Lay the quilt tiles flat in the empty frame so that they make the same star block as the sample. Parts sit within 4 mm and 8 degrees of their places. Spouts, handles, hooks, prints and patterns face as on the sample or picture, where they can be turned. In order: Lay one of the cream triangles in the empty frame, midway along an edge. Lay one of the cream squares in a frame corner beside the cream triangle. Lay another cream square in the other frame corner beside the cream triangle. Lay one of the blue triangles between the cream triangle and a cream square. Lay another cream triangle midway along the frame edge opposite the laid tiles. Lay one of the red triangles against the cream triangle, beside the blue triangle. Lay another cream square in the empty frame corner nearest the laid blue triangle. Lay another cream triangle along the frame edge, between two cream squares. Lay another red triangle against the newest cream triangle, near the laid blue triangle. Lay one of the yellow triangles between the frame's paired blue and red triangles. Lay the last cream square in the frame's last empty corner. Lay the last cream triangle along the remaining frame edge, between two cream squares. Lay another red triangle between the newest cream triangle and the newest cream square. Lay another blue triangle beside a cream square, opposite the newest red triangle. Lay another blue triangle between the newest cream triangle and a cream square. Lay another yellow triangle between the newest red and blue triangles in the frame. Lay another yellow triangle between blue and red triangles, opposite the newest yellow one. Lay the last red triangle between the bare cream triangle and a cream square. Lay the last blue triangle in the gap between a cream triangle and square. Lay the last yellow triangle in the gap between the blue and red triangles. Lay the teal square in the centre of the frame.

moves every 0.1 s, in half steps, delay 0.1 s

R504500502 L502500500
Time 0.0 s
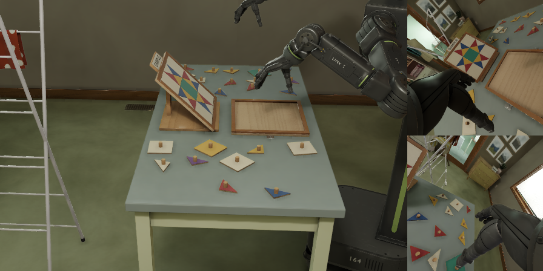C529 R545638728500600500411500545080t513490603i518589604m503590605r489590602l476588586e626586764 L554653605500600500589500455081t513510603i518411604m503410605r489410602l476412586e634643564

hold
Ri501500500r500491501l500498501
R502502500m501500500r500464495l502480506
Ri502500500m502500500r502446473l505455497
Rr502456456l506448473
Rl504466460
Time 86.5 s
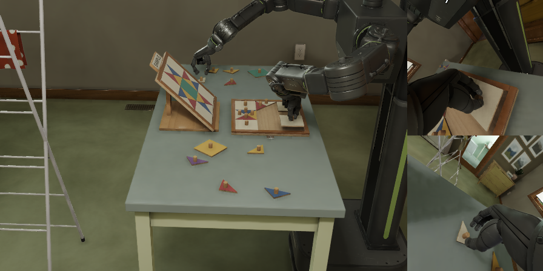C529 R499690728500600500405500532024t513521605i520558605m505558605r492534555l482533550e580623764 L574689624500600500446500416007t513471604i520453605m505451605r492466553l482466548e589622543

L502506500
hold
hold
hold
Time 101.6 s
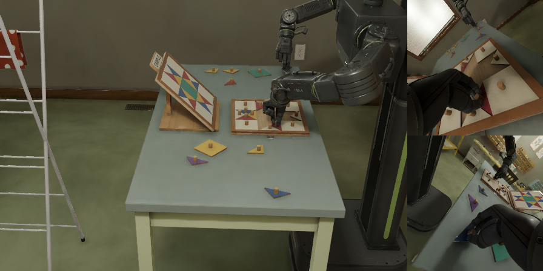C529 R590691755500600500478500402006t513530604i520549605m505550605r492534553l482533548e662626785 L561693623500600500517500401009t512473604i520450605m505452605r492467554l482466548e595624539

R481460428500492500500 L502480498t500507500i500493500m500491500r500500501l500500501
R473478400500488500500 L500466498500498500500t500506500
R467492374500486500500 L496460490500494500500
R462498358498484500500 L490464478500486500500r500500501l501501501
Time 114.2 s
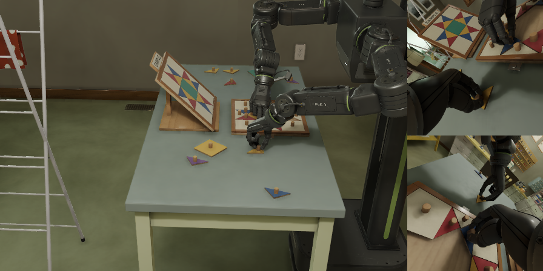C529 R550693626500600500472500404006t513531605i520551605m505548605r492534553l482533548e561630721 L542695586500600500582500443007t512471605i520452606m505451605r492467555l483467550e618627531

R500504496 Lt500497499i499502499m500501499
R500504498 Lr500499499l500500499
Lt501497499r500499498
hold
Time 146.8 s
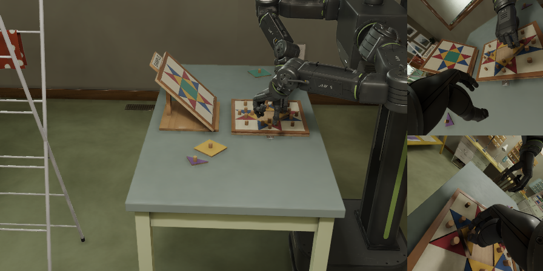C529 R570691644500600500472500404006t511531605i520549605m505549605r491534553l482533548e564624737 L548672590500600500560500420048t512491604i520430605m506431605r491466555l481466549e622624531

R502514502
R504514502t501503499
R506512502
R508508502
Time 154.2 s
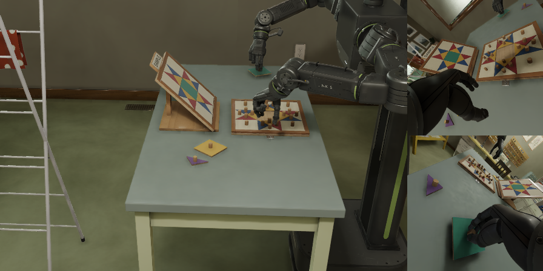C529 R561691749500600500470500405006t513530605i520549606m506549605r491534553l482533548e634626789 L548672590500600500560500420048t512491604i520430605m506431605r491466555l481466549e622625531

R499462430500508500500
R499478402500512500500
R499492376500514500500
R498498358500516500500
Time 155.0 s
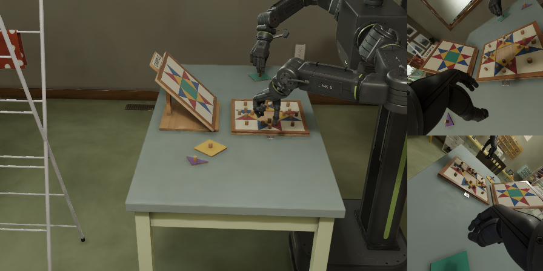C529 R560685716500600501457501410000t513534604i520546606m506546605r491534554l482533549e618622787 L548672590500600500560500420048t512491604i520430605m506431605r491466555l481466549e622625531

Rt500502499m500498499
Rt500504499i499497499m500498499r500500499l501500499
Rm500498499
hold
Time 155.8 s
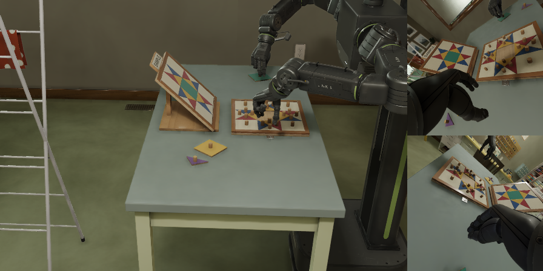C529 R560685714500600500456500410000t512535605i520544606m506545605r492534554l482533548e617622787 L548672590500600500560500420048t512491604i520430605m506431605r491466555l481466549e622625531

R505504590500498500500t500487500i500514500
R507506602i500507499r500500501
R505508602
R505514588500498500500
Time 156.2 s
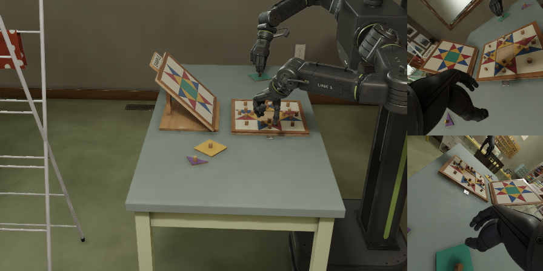C529 R560685727500600500457500410024t512521605i520558606m506558605r492534555l482533550e627624789 L548672590500600500560500420048t512491604i520430605m506431605r491466555l481466549e622625531

R503518568
R503520546
R502520528
R502516512
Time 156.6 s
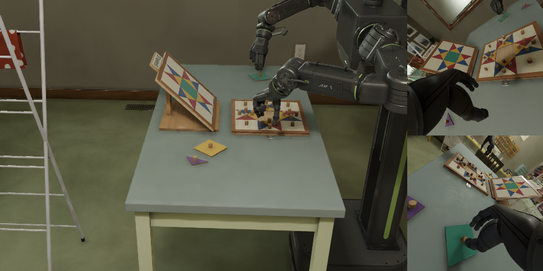C529 R561688738500600500458500409024t512521605i520557605m506558605r492534555l482533550e633625789 L548672590500600500560500420048t512491604i520430605m506431605r491466555l481466549e622625531

R502514504
hold
hold
hold
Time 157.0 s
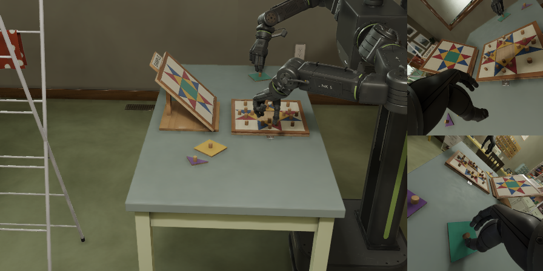C529 R561690739500600500458500409024t512521605i520557605m506558605r492534555l482533550e633626789 L548672590500600500560500420048t512491604i520430605m506431605r491466555l481466549e622625531

hold
R500512500t500506500i500497500m499495500
R498522500t500507500i500496500
R498528500i500496500m500494500
R500530500t500506500i500495500m500494500
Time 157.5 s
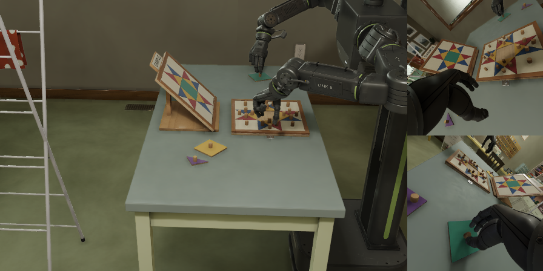C529 R560692739500600500458500409014t513526605i520554605m505553606r492534555l482533550e632626789 L548672590500600500560500420048t512491604i520430605m506431605r491466555l481466549e622625531

R500522500t500505500i500495500m500494500
R502516500t500505500i500495500m500494500
Rt500506499i500495500m500494499
Rt500503499i499499500m500499499
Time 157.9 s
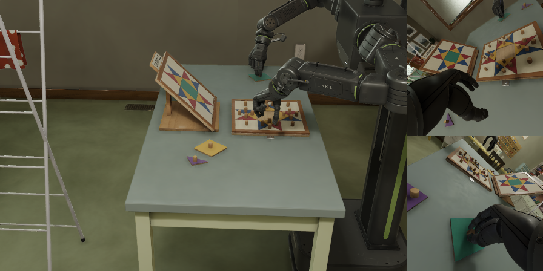C529 R560695739500600500458500409005t512530605i521549606m505547606r492534555l482533550e631626789 L548672590500600500560500420048t512491604i520430605m506431605r491466555l481466549e622625531

Rt500504499m500499499r500500499
Rl500500499
Ri500499499r500500498
Rt501503499i500498499
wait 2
R500498500
R502490500
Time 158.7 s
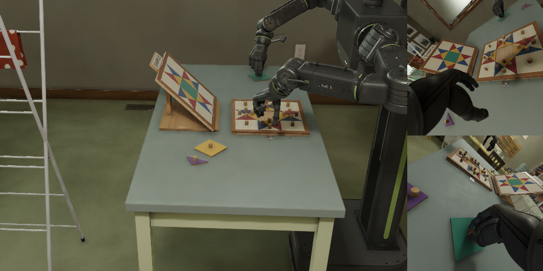C529 R560695739500600500458500409005t513530605i520550605m505547605r492534553l482533549e631626789 L548672590500600500560500420048t512491604i520430605m506431605r491466555l481466549e622625531

R502462500
R502438496
R502438480500502500500
R502458458500504500500
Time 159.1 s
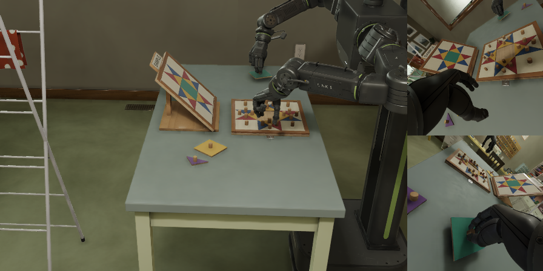C529 R560690739500600500458500409006t513530605i520550605m505547605r492534553l482533549e633626789 L548672590500600500560500420048t512491604i520430605m506431605r491466555l481466549e622625531

R499478428500508500500
R497492400500512500500
R499498374500516500500e420482489 Le500500498
R498500356498518500500e396476479
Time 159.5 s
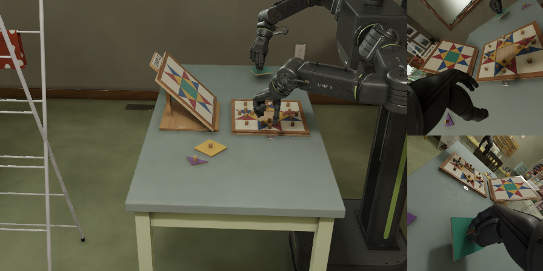C529 R560685730500600501454500411006t513530605i520550605m505547605r492534553l482533549e630625789 L548672590500600500560500420048t512491604i520430605m506431605r491466555l481466549e622625531

R498500344498518500500
R500500340498518500500
R500500336498518502500
R500500336498518502500
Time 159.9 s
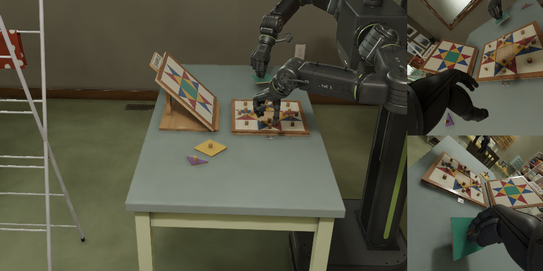C529 R559685707501600501446502416006t513530605i520550605m505547605r492534553l482533549e611621785 L548672590500600500560500420048t512491604i520430605m506431605r491466555l481466549e622625531

R500500334496520502500
R500500336496520502500e351520382
R500500334496520502500e360520364
R498500338496520502500
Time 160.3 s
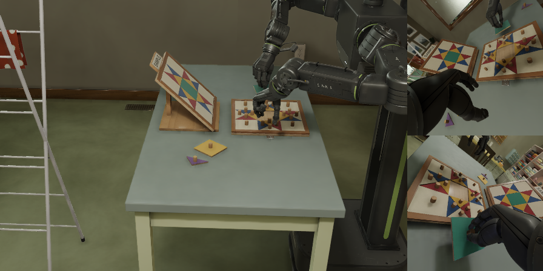C529 R558685678501600501437501423005t513530605i520550605m505547605r492534553l482533549e581623765 L548672590500600500560500420048t512491604i520430605m506431605r491466555l481466549e622625531

R498500346498518502500
R500502360498518502500
R501508386498514502500
R501516412498512502500
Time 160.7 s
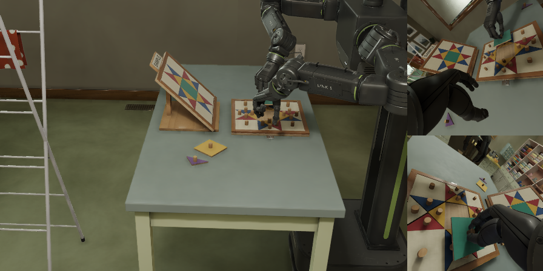C529 R557685654501600500429501429005t513530605i520550605m505547605r492534553l482533549e566627743 L548672590500600500560500420048t512491604i520430605m506431605r491466555l481466549e622625531

R501522442
R502528466e488516460
R502526486
R502520496500502500500
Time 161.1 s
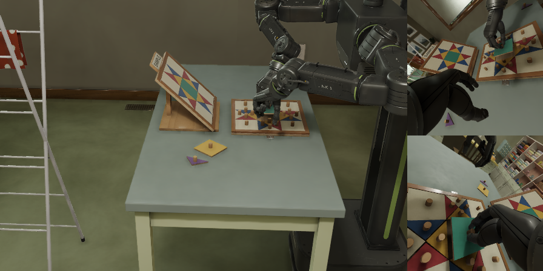C529 R557687645500600500427500432005t513530605i520550605m505547605r492534553l482533549e564630735 L548672590500600500560500420048t512491604i520430605m506431605r491466555l481466549e622625531

hold
hold
hold
hold
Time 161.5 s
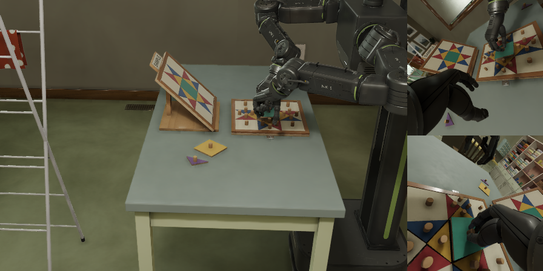C529 R557690644500600500426500433005t513530605i520550605m505547605r492534553l482533549e563631734 L548672590500600500560500420048t512491604i520430605m506431605r491466555l481466549e622625531

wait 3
Rt499503499m500499500l500500499
R502502504
hold
hold
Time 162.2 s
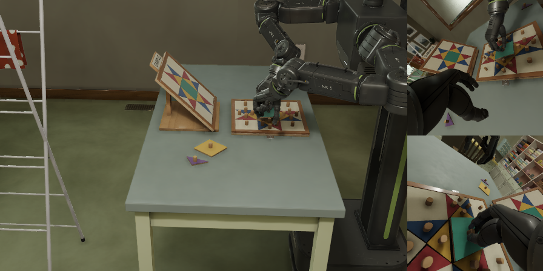C529 R557690644500600500426500433006t512531605i520550605m505548606r492534553l482533548e563631734 L548672590500600500560500420048t512491604i520430605m506431605r491466555l481466549e622625531

R502500502
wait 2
R500504502
R500506502
R500512502
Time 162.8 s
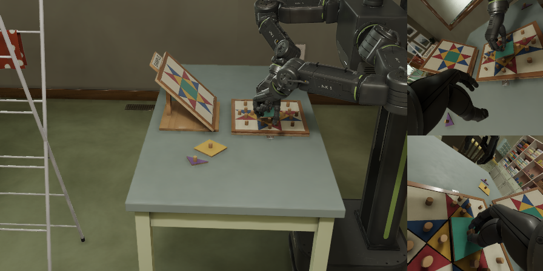C529 R557690645500600500426500433005t512531605i520550605m505548606r492534553l482533548e563631734 L548672590500600500560500420048t512491604i520430605m506431605r491466555l481466549e622625531

R502516500
R502516500
R502512502t501503499m500499499
R502508502
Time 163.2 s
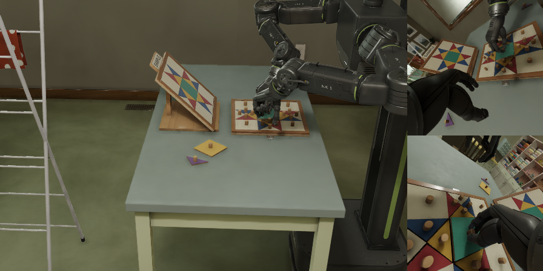C529 R557692644500600500426500433005t512531605i520550605m505548606r492534553l482533548e564632734 L548672590500600500560500420048t512491604i520430605m506431605r491466555l481466549e622625531

hold
R502504502
R502504502
hold
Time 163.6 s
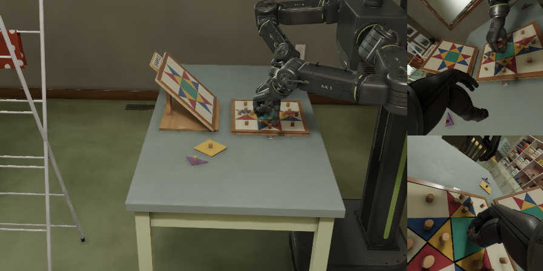C529 R557693645500600500426500433005t512531605i520550605m505547605r492534553l482533548e564633734 L548672590500600500560500420048t512491604i520430605m506431605r491466555l481466549e622625531

hold
hold
R502504502t501502500
Rt500501500i500499500
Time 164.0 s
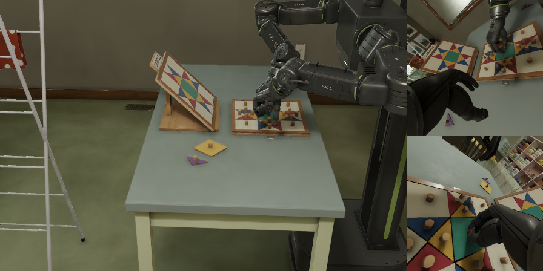C529 R557693645500600500426500433006t512530605i520550605m505547605r492534553l482533548e564633734 L548672590500600500560500420048t512491604i520430605m506431605r491466555l481466549e622625531

Rt500499500i500501500m500501500
Rt500499500i500502500m500502500
R502500500t500498500i500502500m500503500
R502494500t500497500i500503500m500503500
R502480500t500494500i500506500m500507500
R502464504t500489500i500510500m500511500r500500501l500500501
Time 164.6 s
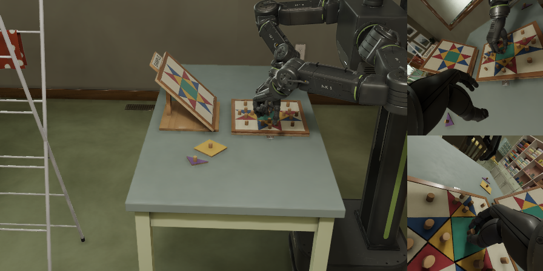C529 R557693644500600500426500433011t512528605i520553605m505551605r492534553l482533548e564633734 L548672590500600500560500420048t512491604i520430605m506431605r491466555l481466549e622625531

R500456520500498500500t500485500i500514500m500515500r500500502
R500454542500494500500t500485500i500514500m500515500
R499458570500488500500i500508500m500510500l501500501e527456580
R499464598500482500500e543452608
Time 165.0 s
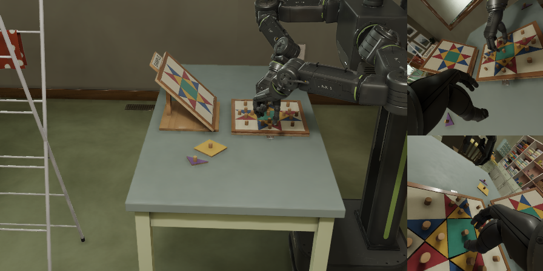C529 R557687647500600500427500432039t512514605i520566606m505565605r492534555l482533549e564629737 L548672590500600500560500420048t512491604i520430605m506431605r491466555l481466549e622625531

R497466622500478500500e567448629 Le496496500
R496466638500476500500l500500501e590446643
R496464648500474500500
R498462650500474500500
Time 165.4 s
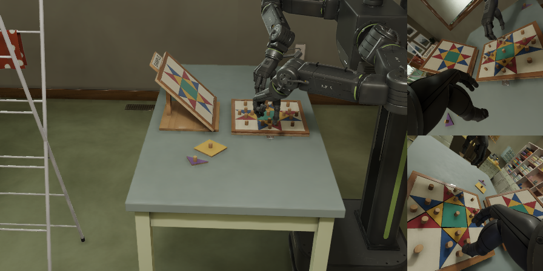C529 R556680667500600500436500423048t512509605i520570606m505570605r492534555l482533550e578620761 L548672590500600500560500420048t512491604i520430605m506431605r491466555l481466549e622625531

R498464642500474500500
R497466630498476500500
R497474606498478500500
R499480582500482500500
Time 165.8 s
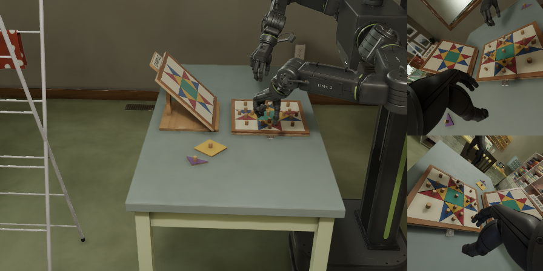C529 R556674689500600500447500415048t512509605i520570606m505570605r492534555l482533550e597617778 L548672590500600500560500420048t512491604i520430605m506431605r491466555l481466549e622625531

R499488556
R500494534
hold
R502500508500498500500
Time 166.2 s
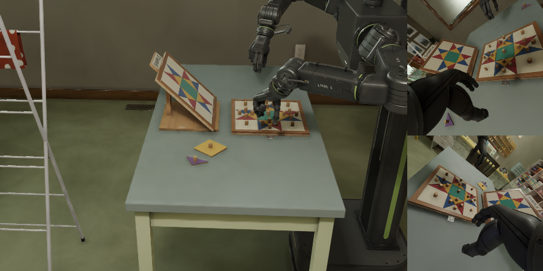C529 R555672697499600500452500412048t512509605i520570606m505570605r492534555l482533550e604617781 L548672590500600500560500420048t512491604i520430605m506431605r491466555l481466549e622625531

hold
hold
hold
hold
